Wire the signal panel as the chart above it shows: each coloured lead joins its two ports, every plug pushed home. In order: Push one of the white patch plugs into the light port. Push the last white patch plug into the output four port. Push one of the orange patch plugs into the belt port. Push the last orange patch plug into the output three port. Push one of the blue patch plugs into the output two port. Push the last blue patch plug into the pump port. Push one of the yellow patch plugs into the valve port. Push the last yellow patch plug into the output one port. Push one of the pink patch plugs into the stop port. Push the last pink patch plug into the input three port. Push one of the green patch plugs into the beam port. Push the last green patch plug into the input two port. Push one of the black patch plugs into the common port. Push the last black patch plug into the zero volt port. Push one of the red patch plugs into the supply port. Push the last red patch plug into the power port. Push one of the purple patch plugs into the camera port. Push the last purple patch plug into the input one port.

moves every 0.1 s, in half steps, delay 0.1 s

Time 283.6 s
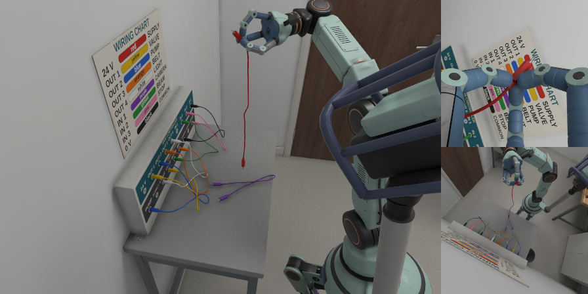C539 R512567446410509457458451576007t500489633i511506629m492506634e591596398

hold
hold
hold
hold
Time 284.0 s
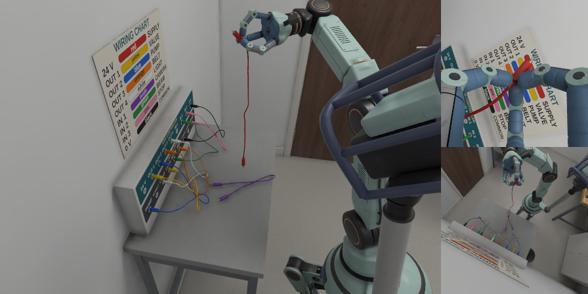C539 R512567446410509457458451576007t500489633i511506629m492506634e591596398

hold
hold
hold
hold
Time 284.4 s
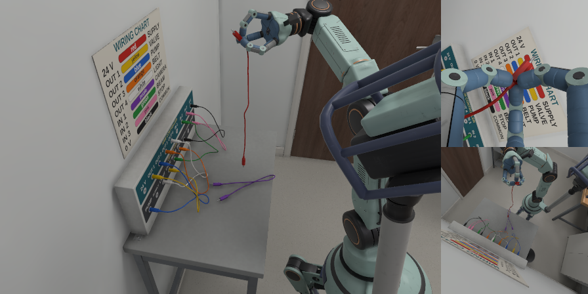C539 R512567446410509457458451576007t500489633i511506629m492506634e591596398

hold
hold
hold
hold
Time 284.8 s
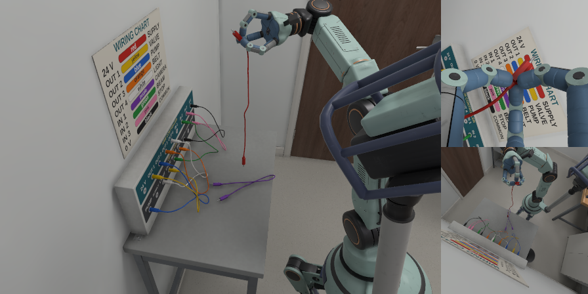C539 R512567446410509457458451576007t500489633i511506629m492506634e591596398

hold
hold
hold
hold
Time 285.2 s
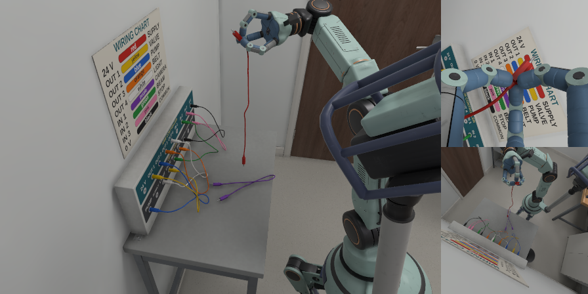C539 R512567446410509457458451576007t500489633i511506629m492506634e591596398

hold
Rt500506497m507494494
hold
hold
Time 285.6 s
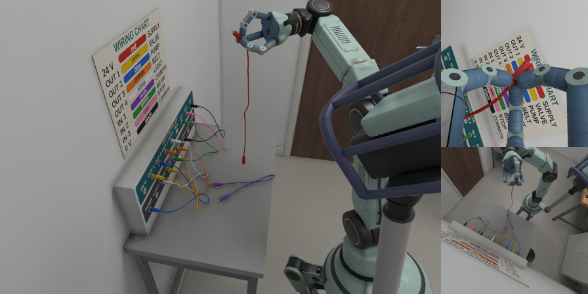C539 R512567446410509457458451576006t500489633i511506629m492507634e591596398

hold
hold
R500512524502502496500
R500524547504506491500
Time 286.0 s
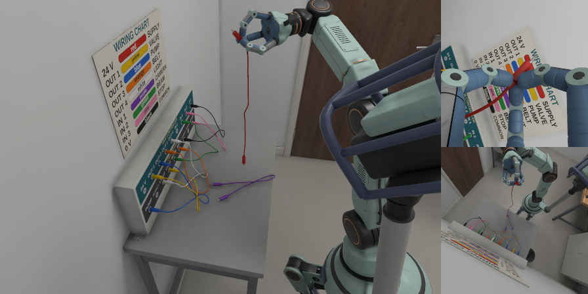C539 R512567448410510457458451576006t500489634i511506629m492507634e591597399

R501536563504506486500t500506496i498499500
R500542566505506485500
R496550565507508486500
R495556557507508486500
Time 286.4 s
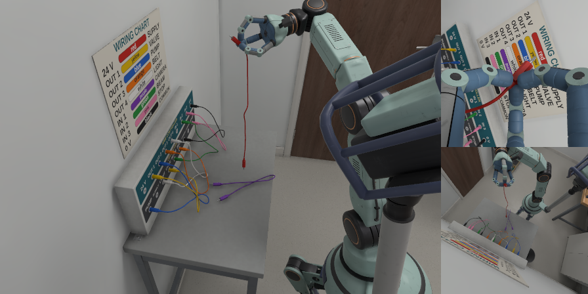C539 R511577462410522463457452576006t500489634i511506629m492507634e590599409

R489562548505508485500
R481566544505508485500t500507495i497498499m509493493
R474568541507506486500t500508495i496498499m510492492
R468568540506506487500i495497498
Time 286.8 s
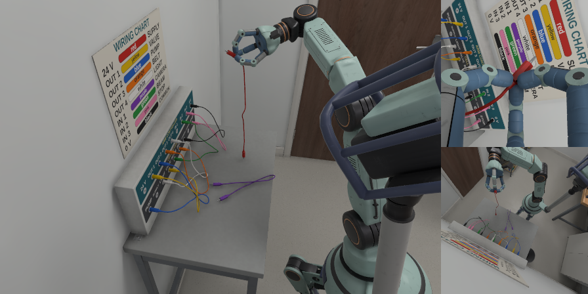C539 R508592473411533468455453576006t500489634i511506629m492507634e588601415

R461566539503506488500t500508494m510492491
R454568542503506488500t500509494
R448570544504504491500
R448574540506506487500
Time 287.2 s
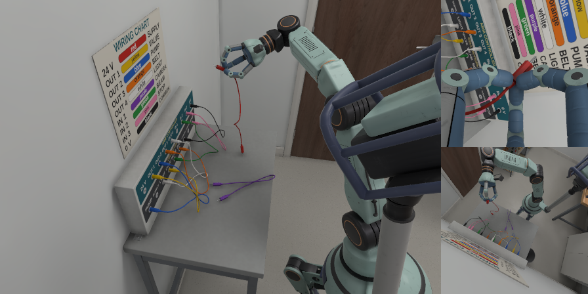C539 R498607482413541472454455577005t500490634i509505628m492507634e584605422

R460574510512512470500
R476572471520516452500
R485574438522518444500
R488576422519518445500
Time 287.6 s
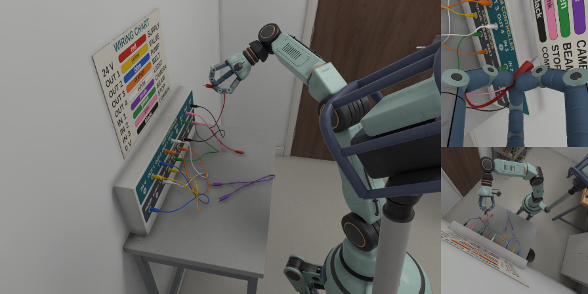C539 R491625478428568487449461576004t500490634i508505627m493507634e581603415

R491578412515518450500
R493580404513518458500
R492580401509516467500
R488580399508514475500m510491491
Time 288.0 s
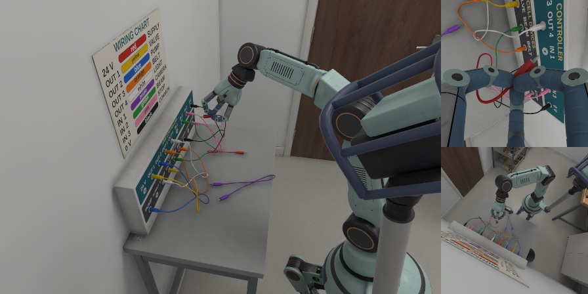C539 R490644458452588502448469580002t500490634i507504626m493507634e586598400

R484578402508512484500
R483578401506514492500
R480578402507514499500
R474576406511514505500
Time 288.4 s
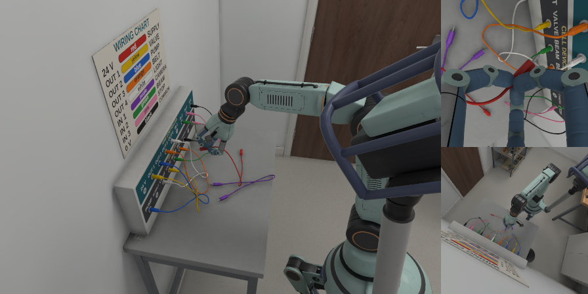C539 R486661437459590513454467583002t500490634i507503626m494507634e591596394

R470570415513514510500
R467562429515512511500
R467552444516510512500
R464546454516510514500t500507495i499501502m509491493
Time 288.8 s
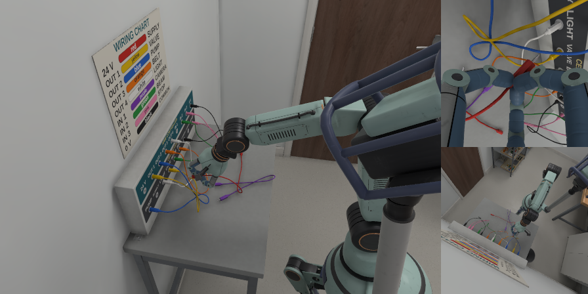C539 R479675421454584528465454582002t500490634i507503627m494507634e590596394

R460540463516510514500i500501502m508492493
R452538471518510513500
R438540477523510513500
R425538485523510513500t500508495i499500502m509491492
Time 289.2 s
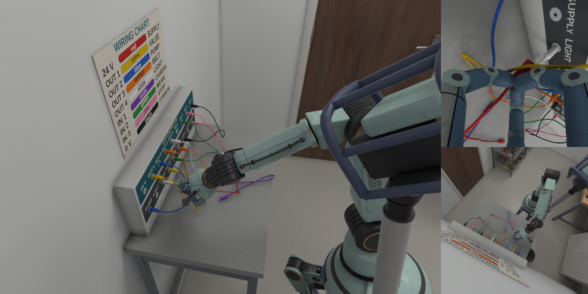C539 R468683414449575543476440576002t500490634i508503627m494507634e579600393

R431528496516508508500t500509494i498500501m510491491
R449516505509504504500
R475506506m511490490
R492502503i498499500
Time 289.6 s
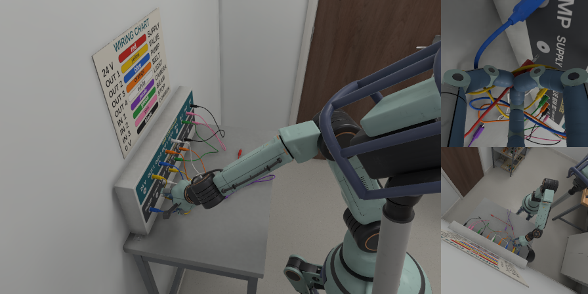C539 R457687414448569550481433572002t500491634i507504627m494508635e567605391

hold
hold
R497500501499508493500
R496500503497516488500
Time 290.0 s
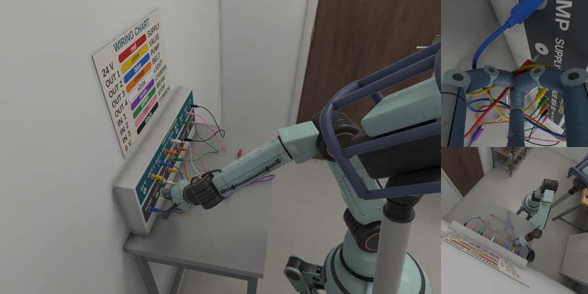C539 R457687415450570551482434572002t500491634i507503627m494508635e566605391

R496502500496518485500i498500501m510490491
R496502500496518485500t500509493i498499500m511490490
R497502501498512490500
R499502502500504496500
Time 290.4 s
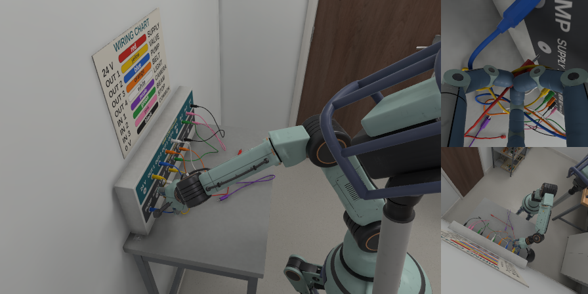C539 R456688415463575555484437576002t500491634i507503627m494507635e560608390

R500502500t500508494i499500501m509491491
Rt500507495i500501502m508491493
hold
R489500499
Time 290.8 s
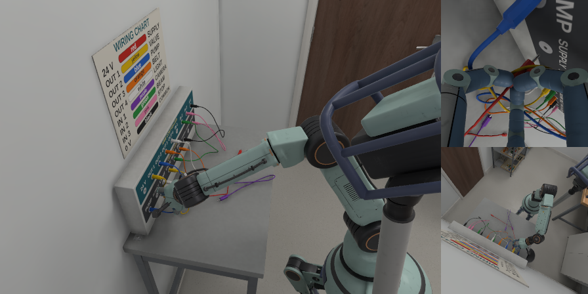C539 R456688415463575555484437576002t500490635i507503627m494507635e560609390

R481500498501500498500
R487504500
R493504506
R498506510
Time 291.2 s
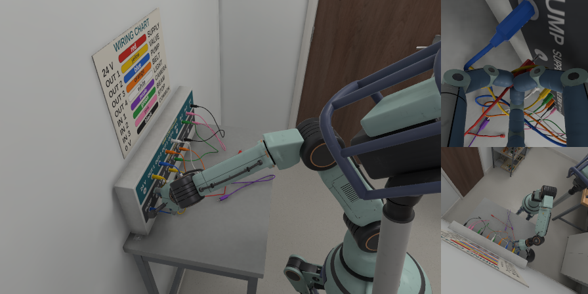C539 R454688415464575555484437576002t500490635i507503627m494507635e557610390

R498506510
R496502505502498505500
R492500498505494509500t500509494i499500501m510491491
R493500497505494509500t500509493i498500500m510490490
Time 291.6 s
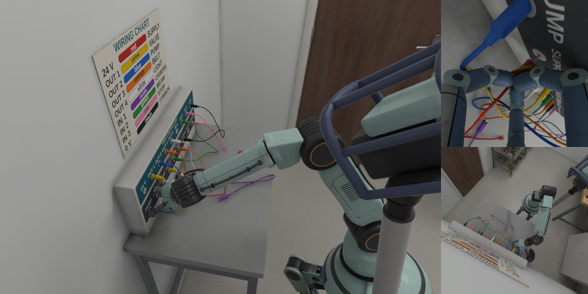C539 R453688416460573555484435574002t500490635i507503627m494507635e558610390

R492500498503496508500t500510493i497499500m511490490
hold
hold
hold
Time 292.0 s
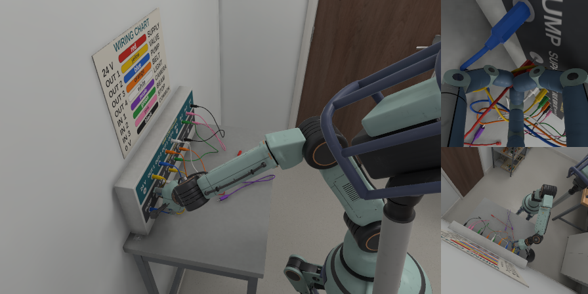C539 R452688416457571556485434573002t500490635i507503627m493507635e559609390

R493498501502498505500
R490498502502494510500
hold
R495500502501498503500
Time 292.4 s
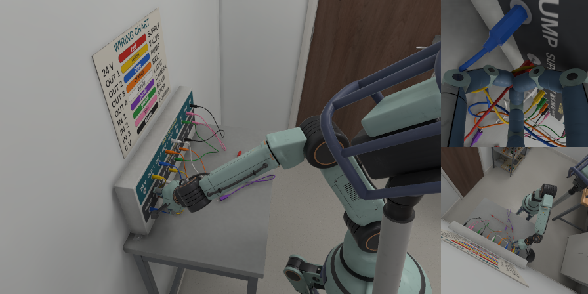C539 R452688416452568555486432572002t500490635i507503628m493507635e560609390

hold
hold
R493500501501498503500
R490500502503496508500
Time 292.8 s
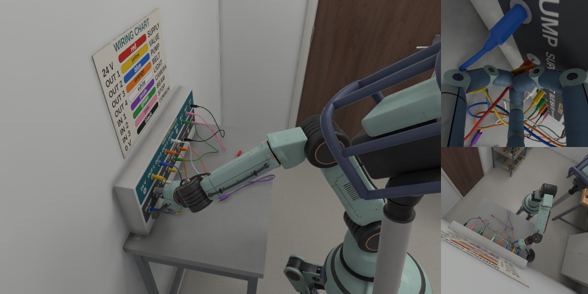C539 R452688416451568555486432572002t500490635i506503627m493507635e560608390

R485498504507494514500
R480500506507492519500
R475500506507490519500
R475502506506490516500
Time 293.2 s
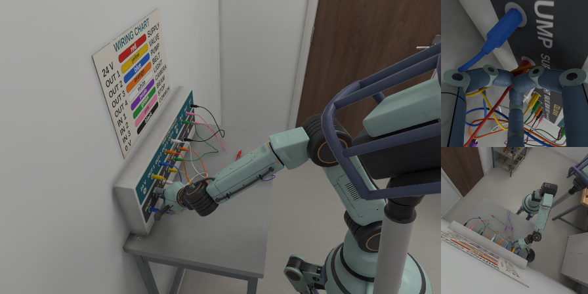C539 R450688416441559555491427568002t500490635i506503627m493507635e561608391

R480500504504494511500
R483500503
R495500502
R506500501
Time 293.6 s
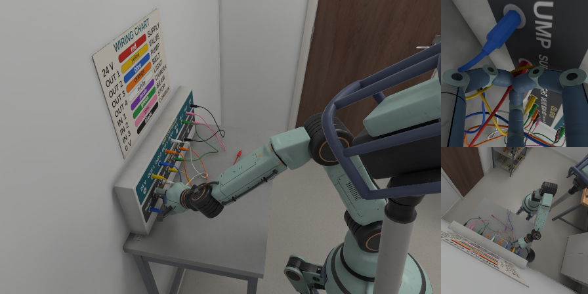C539 R450687416437555554492426566002t500490635i506503627m493507635e562607391

R507502499
Rt500509494i499500501m511490491
Rt500510493i498499500m511489490
Ri497499499m512489489
Rm512490489
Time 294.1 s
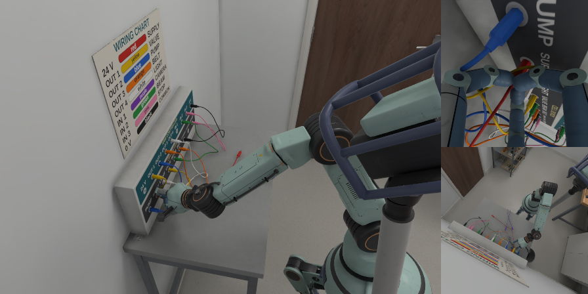C539 R450688416436555554492426566002t500491635i507503628m494508636e563607391

Rt500506494i500501501m507493492
Rt500497496i505504503m497498495
Rt500491498i509506504m491502497
Rt500490500i510506504m490502498
R500500500t500491500i509505504m490502500
Ri506504503m496501501
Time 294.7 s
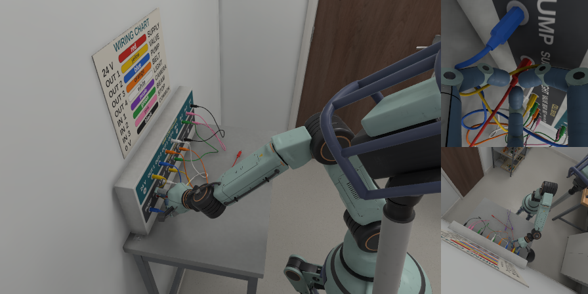C539 R450688416436555554492426566019t500482633i515508632m486509632e563607391

Rt500497500i504503502
hold
R503500499
R507498499t500501500i500500499m501499499
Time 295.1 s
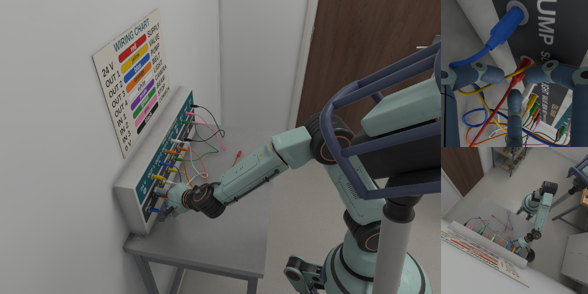C539 R450688416437555554492426566026t500478633i519511634m483510633e563606391

R520494494500502500500t500504498i495497497m504497497
R539488492497506501500t500506497i492495495m507496496
R566482500489524504500t500507497i491494495m508495495
R589480518480544506500m505497497
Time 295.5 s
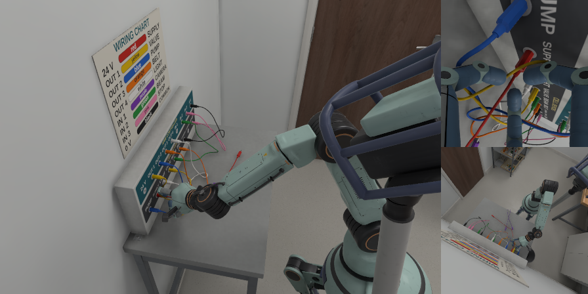C539 R457686415438555556496427568015t500483630i514508630m488507630e569603391

R594482540474556508500t500497502i504502503m494503503
R590488562474558508500t500495503i506504504
R586492580474560508500m494504504
R582494589474560508500
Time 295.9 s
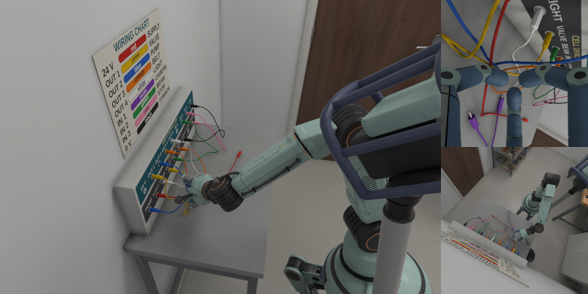C539 R478683426459563566529441575019t500482632i515508632m485508631e579599393

R577498599474560508500
R573500603474560508500
R569502608474560508500
R564504608476560509500
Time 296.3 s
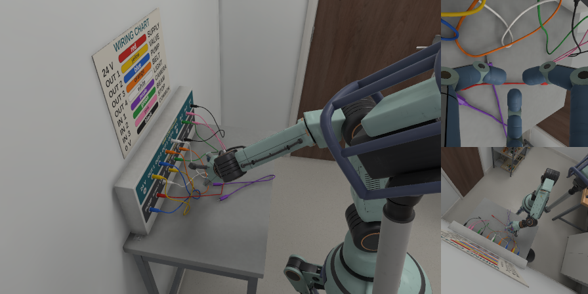C539 R495683447484575564564458564022t500481632i516509632m484509633e583598396

R560508603476560509500
R553510598474560508500
R546512590476558509500
R539516581477556507500
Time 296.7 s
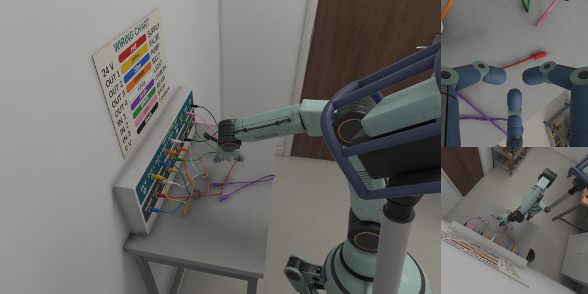C539 R508685469505586551590474535022t500481632i516509632m484509633e577601402

R528520558481544507500
R518520537487532505500
R508512519493518501500
hold
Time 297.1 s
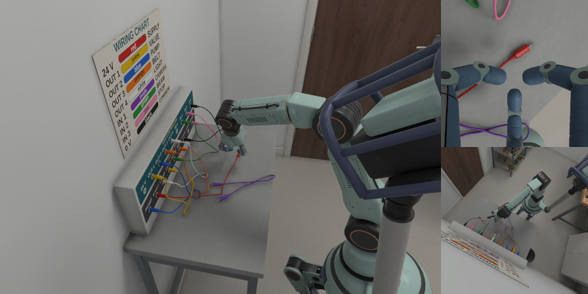C539 R514689479514592536598481510022t500481632i516509632m484509633e572605408

hold
R501500498502500501500
hold
hold
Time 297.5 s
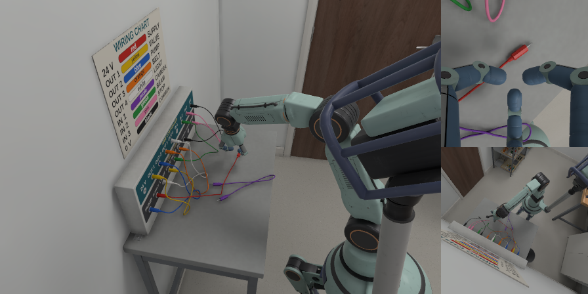C539 R514689480515592536598481509022t500481632i516509632m484509633e572605408

R506526512
R509552522
R509556524
R508550519
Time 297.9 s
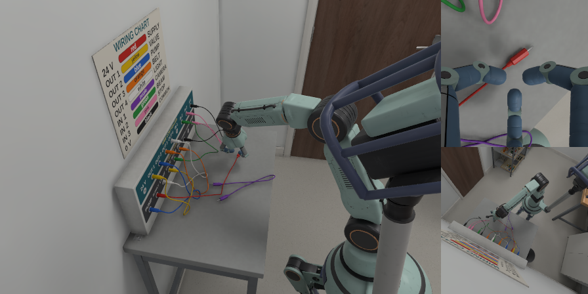C539 R515696483515592536598481509022t500481632i516509632m484509633e570607411

R507538514
R504528511
R502524505
R502520501t500506500i496498500m504497500
